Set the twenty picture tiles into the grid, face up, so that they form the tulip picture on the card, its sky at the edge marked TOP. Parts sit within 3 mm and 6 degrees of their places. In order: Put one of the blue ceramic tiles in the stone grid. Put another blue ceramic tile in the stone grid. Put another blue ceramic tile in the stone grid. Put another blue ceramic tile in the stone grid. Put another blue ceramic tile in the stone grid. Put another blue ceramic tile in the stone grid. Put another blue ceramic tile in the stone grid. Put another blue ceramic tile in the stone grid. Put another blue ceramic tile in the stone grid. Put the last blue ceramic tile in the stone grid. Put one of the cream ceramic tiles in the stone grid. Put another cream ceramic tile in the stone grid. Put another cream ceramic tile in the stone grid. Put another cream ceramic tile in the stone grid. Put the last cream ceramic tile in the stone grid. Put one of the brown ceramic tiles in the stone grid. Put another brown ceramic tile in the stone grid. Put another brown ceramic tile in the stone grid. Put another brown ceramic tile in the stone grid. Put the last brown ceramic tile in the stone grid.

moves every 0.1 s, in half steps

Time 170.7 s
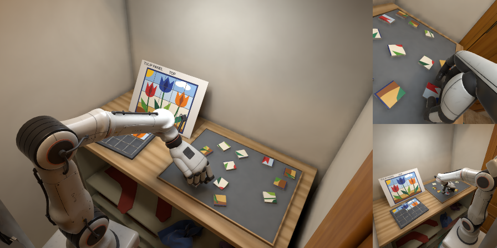C539 R518708418507599510580500440030t523531656i523602658m509562605r486557594l470555584e427601353

R506524502500504500500
R504528501
R502522501
R500514500
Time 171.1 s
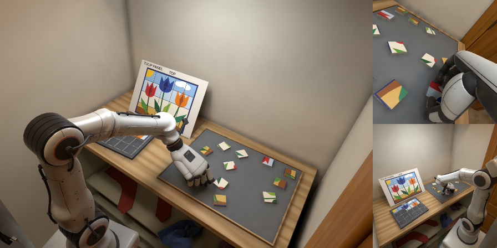C539 R519713419507599509579500438030t523531656i523602658m509562605r486557594l470555584e430601356

R500510500
hold
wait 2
Rt501505498i501495498
hold
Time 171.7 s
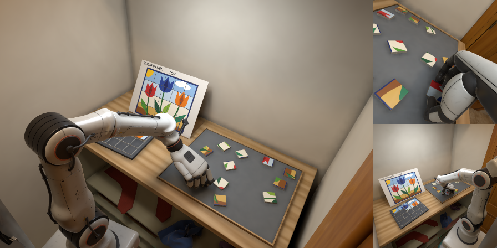C539 R519713419507599509579500438030t523531656i523602658m509562605r486557594l470555584e430601357

hold
Rt499497501i500495500
Rt500501500i500499500
Rt500505499i500497499m500500498r500501498l500501499
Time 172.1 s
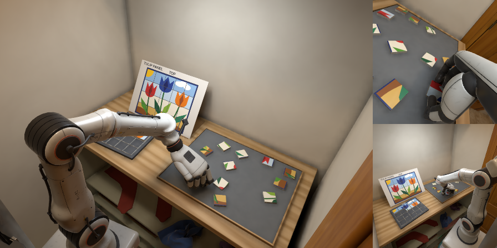C539 R519713419507599509579500438024t523533655i524596657m509562605r486557594l470555584e430601357

Rt501508498i501496498m500499495r500500496l501500496
Ri501494498r500500496l501501496
R501498498t500507498m500500495r499500496l501501496
R501490498i501493497m500500495r499500496l501501496
